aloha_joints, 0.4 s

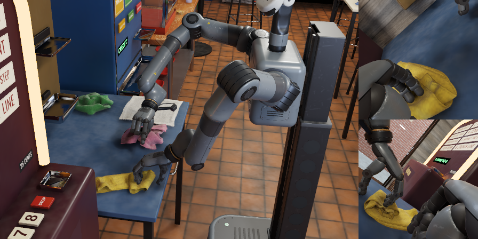R joints 94 41 -109 89 -133 -19 -133, 519 118 841, 13 52 -84, 18 82 54, 0, tips 24 43 81, 23 47 124, 6 44 75, -13 40 67. L joints -60 139 12 126 -18 -36 144, 464 273 784, 16 2 -99, -99 5 -16, 50, tips 17 -13 124, 26 -79 125, 6 -79 124, -16 -80 121. Torso joints 572. Base. Camera 279 1497 1705, 6 -87 -48, -100 -9 3
[-1.055, 2.429, 0.203, 2.195, -0.315, -0.622, 2.522, 0.52, 0.017, -0.013, 0.124, 0.026, -0.079, 0.125, 0.006, -0.079, 0.124, -0.016, -0.080, 0.121, 1.635, 0.718, -1.906, 1.552, -2.317, -0.339, -2.316, 0.00, 0.024, 0.043, 0.081, 0.023, 0.047, 0.124, 0.006, 0.044, 0.075, -0.013, 0.040, 0.067, 0.572, 0.000, 0.000, 0.000]

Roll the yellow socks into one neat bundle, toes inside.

[-1.094, 2.428, 0.228, 2.180, -0.346, -0.644, 2.542, 0.45, 0.017, -0.019, 0.124, 0.026, -0.073, 0.125, 0.006, -0.074, 0.125, -0.015, -0.074, 0.121, 1.636, 0.715, -1.907, 1.548, -2.318, -0.341, -2.313, 0.00, 0.024, 0.044, 0.080, 0.024, 0.046, 0.124, 0.006, 0.044, 0.075, -0.013, 0.041, 0.067, 0.572, 0.000, 0.000, 0.000]
